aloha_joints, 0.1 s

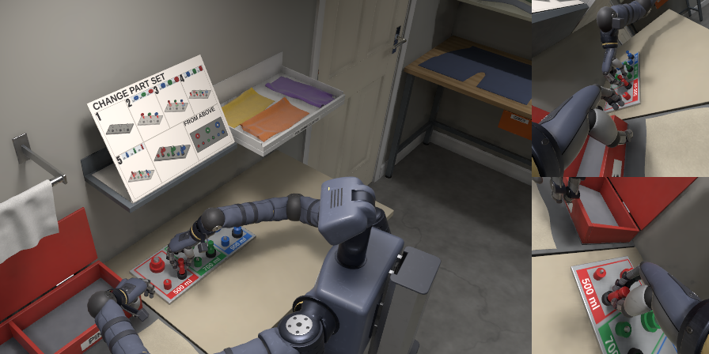R joints 64 22 -65 91 46 -72 35, 601 -7 63, -1 2 -100, 89 46 0, 12, tips 15 31 125, 25 58 126, 6 59 125, -10 43 56, -22 42 51. L joints 80 54 -81 81 130 -62 -67, 573 213 117, 4 -25 -97, -15 95 -26, 50, tips 15 -14 124, 23 -79 125, 6 -80 125, -10 -40 66, -21 -39 59. Torso joints 620. Base. Camera -209 986 1431, 36 -70 -62, -87 -49 4
[1.388, 0.949, -1.419, 1.408, 2.277, -1.090, -1.176, 0.52, 0.015, -0.014, 0.124, 0.023, -0.079, 0.125, 0.006, -0.080, 0.125, -0.010, -0.040, 0.066, -0.021, -0.039, 0.059, 1.119, 0.376, -1.138, 1.593, 0.797, -1.263, 0.616, 0.12, 0.015, 0.031, 0.125, 0.025, 0.058, 0.126, 0.006, 0.059, 0.125, -0.010, 0.043, 0.056, -0.022, 0.042, 0.051, 0.620, 0.000, 0.000, 0.000]

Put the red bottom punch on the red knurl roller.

[1.388, 0.949, -1.419, 1.408, 2.277, -1.090, -1.175, 0.53, 0.015, -0.014, 0.124, 0.023, -0.079, 0.125, 0.006, -0.080, 0.125, -0.010, -0.040, 0.065, -0.021, -0.039, 0.060, 1.114, 0.376, -1.140, 1.591, 0.792, -1.258, 0.616, 0.00, 0.016, 0.045, 0.121, 0.023, 0.049, 0.123, 0.006, 0.054, 0.123, -0.011, 0.042, 0.056, -0.021, 0.042, 0.051, 0.620, 0.000, 0.000, 0.000]
